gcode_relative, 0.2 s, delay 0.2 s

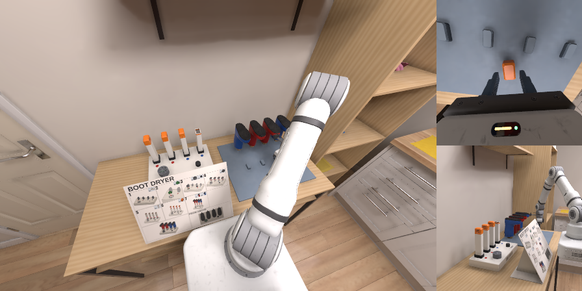R 397 -374 74, 0 0 -100, 23 -97 0, 45. Base. Head -17 47. Camera 0 127 792, 65 -20 -73, -29 -96 0

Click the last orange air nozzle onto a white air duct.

G91 G1 X-0.9 Y0.1 Z-17.3 A0.0 B0.0 C0.5 S44.7
